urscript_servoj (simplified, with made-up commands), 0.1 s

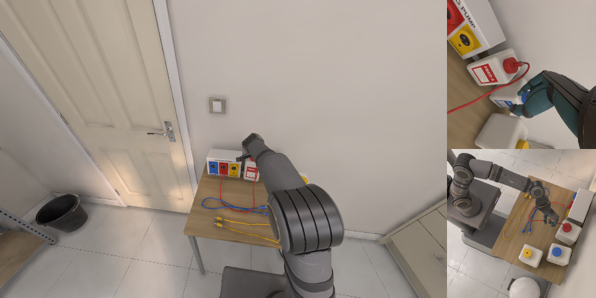R joints -43 20 -31 95 -32 42 31, 553 50 211, -3 -40 -91, 100 -7 0, 13, tips 13 21 105, 13 57 105, 6 36 63. Torso joints 515. Base. Camera 25 170 699, 78 10 -62, 13 -99 0
servoj([-0.7427, 0.3433, -0.5362, 1.6564, -0.5548, 0.7357, 0.5416])
rq_move(213)
set_thumb([0.013, 0.021, 0.105])
set_index([0.013, 0.057, 0.105])
set_middle([0.006, 0.036, 0.063])
set_torso([0.515])
set_base([0.000, 0.000, 0.0000])

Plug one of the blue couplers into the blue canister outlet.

servoj([-0.9458, 0.2981, -0.6156, 1.9141, -0.8275, 0.7384, 0.8662])
set_base([0.000, 0.000, 0.0001])
